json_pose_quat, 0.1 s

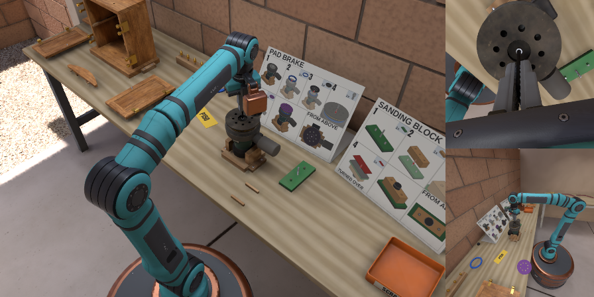R 500 29 249, 1 0 -100, 83 -56 0, 5. Base. Camera -327 -559 1084, 54 45 -71, 60 -80 -5
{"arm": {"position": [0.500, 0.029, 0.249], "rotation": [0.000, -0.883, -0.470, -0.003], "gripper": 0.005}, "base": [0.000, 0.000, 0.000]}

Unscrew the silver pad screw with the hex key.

{"arm": {"position": [0.503, 0.029, 0.248], "rotation": [-0.001, -0.700, -0.714, 0.001], "gripper": 0.000}}
